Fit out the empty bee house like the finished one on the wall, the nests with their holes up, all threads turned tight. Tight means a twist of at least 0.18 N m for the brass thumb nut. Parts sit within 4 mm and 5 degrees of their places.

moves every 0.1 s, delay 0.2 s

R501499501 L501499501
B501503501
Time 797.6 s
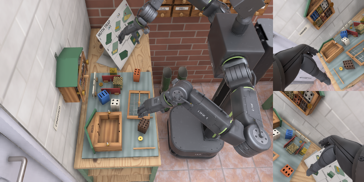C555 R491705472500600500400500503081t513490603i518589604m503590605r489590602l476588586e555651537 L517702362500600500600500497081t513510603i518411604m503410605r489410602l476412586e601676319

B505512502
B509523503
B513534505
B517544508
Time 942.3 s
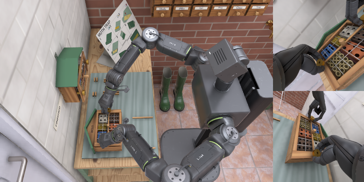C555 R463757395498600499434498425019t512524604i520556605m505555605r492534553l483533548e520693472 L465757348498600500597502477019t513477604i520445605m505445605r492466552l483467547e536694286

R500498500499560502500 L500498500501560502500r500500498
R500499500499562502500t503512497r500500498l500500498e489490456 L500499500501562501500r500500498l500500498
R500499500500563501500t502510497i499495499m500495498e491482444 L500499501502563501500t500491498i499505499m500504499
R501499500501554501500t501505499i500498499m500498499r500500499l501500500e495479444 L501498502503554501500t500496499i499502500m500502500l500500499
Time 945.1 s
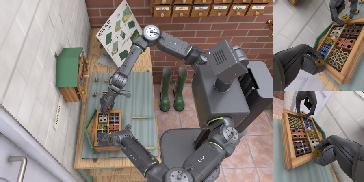C555 R463757395499600500419499441019t512523604i520556605m505554605r492534551l483533546e520692471 L465757348499600500589501455019t512476604i520445605m505445604r491467551l482467546e537693286

R501499500500565501500t501508498i499495499m500495498r500500498l500500499e490483444 L500498501502565501500t500489497i499506499m500505499l500500499
R501498500500556501500t501504499i500498499m500498499r500500499e494479443 L501498502503557501500t499495499i499503500m500502500r500500499
R501498500501543501500t500500499i500501500m500501500r500500501l500500501e498481450 L501498502503544500500t499500500i500500499m500499500r500501501l500500501
R501498501501526501500t500499500i500502500l500500501 L502498502502526500500t499501500i500499500l500500501
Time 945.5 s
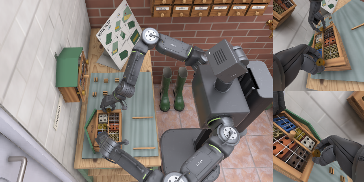C555 R463757395498600500401498516020t512523604i520555605m505554605r492534548l482533544e517686455 L464757348499600501533501406019t513477605i521445606m505445605r492466549l482466544e533706288

Rt501499500i500503500m500502500r500500501 Lt499502500i500499500m500498500
Rt501499500i500503500m500503500 Lt499502500i500498500m500497500
Rt501498500i500503500m500503500 L502499502t499503500i500497500m500496500
Lm500498500
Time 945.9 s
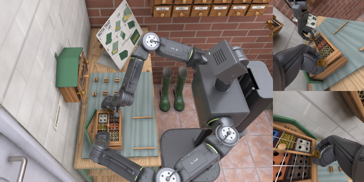C555 R463757395497600501410497543024t511520604i520557605m505556605r492534550l482533545e517683448 L464757348499600503504503400023t513479605i521443606m505444605r492467550l482466545e530708292

Rt500499500m500502500r500500501l500500501 Li500499500r500500501l501500501
R501500500500497500500r500500502l501499502 L501500501500498500500t500501500r500500503l500500501
R502500500500490500500l501499502 L501500501500490500500i499500500l500500502
R502499501500477500500r500500502l500499502e503497517 L501500500500477500500r500499503l500500502
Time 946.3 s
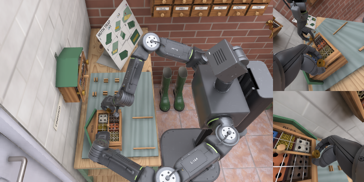C555 R463757395497600501410497544028t512519604i520560605m505559605r492533550l482533545e517683447 L464757348500600503503503400029t512482605i521440606m505441605r492467550l482467546e530709292

R501499501500459500500 L501499500499458500500t501500500m500499501r500499503l500500502
R501499501500445500500r500500502l500500502e508501543 L501499500499444500500r500500502
R501499501500438500500 L502498501500439500500r500500502l500500501
R502499502499438500500r500500502 L502498502502439501500r500500501
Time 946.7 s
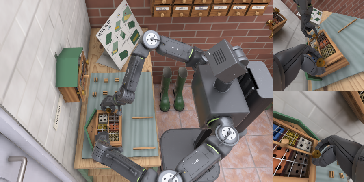C555 R463757395497600501401497516029t512519604i520560605m505560605r492533553l482532548e519683456 L464757348499600501534502406029t512482605i520440606m505440605r492466554l481467548e534705286

R501499502499440500500 L502498502502441501500l501501502e504472502
R500499501499442500500l500501501 L502498502502443501500
R499498499498443501500t500504500i500496500m500496500e497546526 L501498501501443502500t500494500i500505500m500506500
R499498499498442501500i500495500m500495500e494569522 L499498500501441502500i500506500
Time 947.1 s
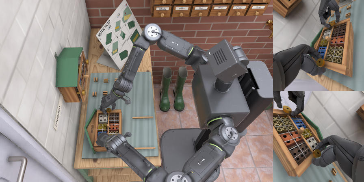C555 R464757395499600500414499449029t512519604i520560605m505560605r492533555l482532549e521686468 L465757348499600500586501448029t513482605i520440606m505440606r492466555l482467550e537695285

R499498501498442501500t500504500i500495500m500495500 L499498500500441502500t500494500i500506500m500507500
R500499503497450500500t500499500i500495500m500496500 L499498500500449502500t500497499i500502499m500502499
R501499501497464500500t500503500i500499500m500499500 L500498500499464501500t502492498i499503499m500503498r500500499l500499499
R502499500498494500500t500507499i499497499m500497499r500501499l500500499 L501498500499494501500t503486496i499504498m500504497r500500497l501500498
